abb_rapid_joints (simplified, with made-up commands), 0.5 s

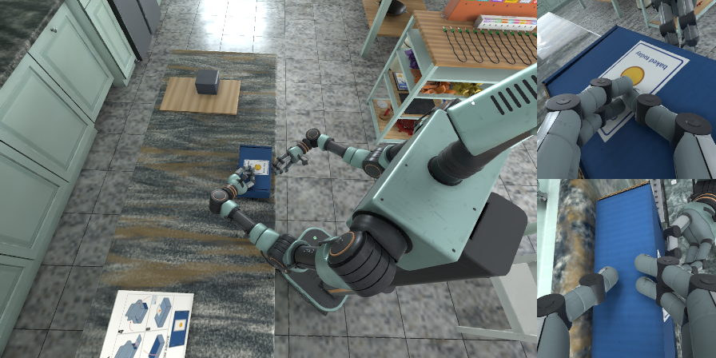R joints 8 2 66 79 -79 -90, 477 -31 933, 15 95 -26, 26 22 94, 15, tips 0 -16 146, 12 15 146, -12 16 147. L joints 18 5 67 71 -81 -27, 547 67 971, 15 -90 -41, -92 2 -39, 0, tips 0 5 145, 12 -3 146, -12 -8 147. Torso joints 871. Base. Camera 176 419 1910, 28 -36 -89, -75 -66 3
T_ROB_R: MoveAbsJ [8.2,2.0,66.4,79.4,-78.6,-90.3], v10, fine, tool0;
T_ROB_R: g_MoveTo 14.8;
T_ROB_R: Set_thumb [0.0,-16.3,145.7];
T_ROB_R: Set_index [11.5,15.3,146.3];
T_ROB_R: Set_middle [-11.5,15.8,146.8];
T_ROB_L: MoveAbsJ [18.1,4.8,66.6,71.0,-80.8,-26.9], v10, fine, tool0;
T_ROB_L: g_MoveTo 0.0;
T_ROB_L: Set_thumb [0.0,5.2,144.7];
T_ROB_L: Set_index [11.5,-2.8,146.0];
T_ROB_L: Set_middle [-11.5,-8.0,147.3];
Set_torso [871.2];
Set_base [0.0,0.0,0.0];

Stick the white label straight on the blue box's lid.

T_ROB_R: MoveAbsJ [8.3,2.0,66.3,79.4,-78.6,-90.2], v10, fine, tool0;
T_ROB_R: g_MoveTo 14.5;
T_ROB_R: Set_thumb [0.0,-16.8,145.0];
T_ROB_R: Set_index [11.5,14.6,146.3];
T_ROB_R: Set_middle [-11.5,15.5,146.9];
T_ROB_L: MoveAbsJ [11.4,1.6,75.6,67.4,-80.6,-23.7], v100, fine, tool0;
T_ROB_L: Set_thumb [0.0,4.7,144.0];
T_ROB_L: Set_index [11.5,-0.9,145.6];
T_ROB_L: Set_middle [-11.5,-2.7,145.5];
Set_base [0.1,-0.3,0.0];
